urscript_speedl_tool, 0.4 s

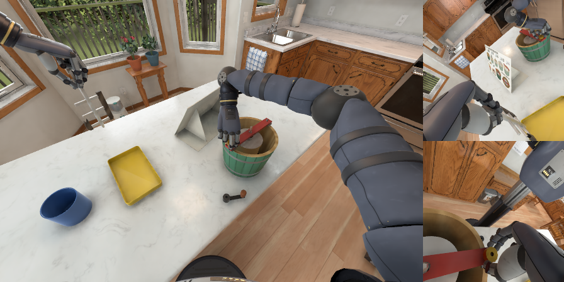R 76 439 395, 0 100 0, 5 0 -100, 24, tips 15 28 124, 24 66 126, 6 67 125, -10 40 66, -22 39 60. L -411 236 451, 0 100 0, -77 0 -63, 0, tips 18 -38 124, 25 -50 126, 6 -55 125, -10 -43 56, -22 -42 51. Base. Head -2 48. Camera 663, 0 74 67, 100 0 0

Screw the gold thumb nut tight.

speedl(in_tool([0.002, 0.000, 0.000, 0.00, 0.01, 1.35]), a=5) # right
rq_move(233) # right
set_thumb([0.001, 0.003, -0.001]) # right
set_index([-0.001, -0.004, 0.000]) # right
set_middle([0.000, 0.000, 0.000]) # right
set_ring([0.000, 0.000, -0.010]) # right
set_little([0.002, 0.000, -0.007]) # right
speedl(in_tool([0.000, 0.000, 0.000, 0.00, 0.00, 0.00]), a=5) # left
rq_move(255) # left
set_thumb([0.000, 0.000, 0.000]) # left
set_index([0.000, 0.000, 0.000]) # left
set_middle([0.000, 0.000, 0.000]) # left
set_ring([0.000, 0.000, 0.000]) # left
set_little([0.000, 0.000, 0.000]) # left
set_base([0.000, 0.000, 0.000])
set_head([0.00, 0.00])
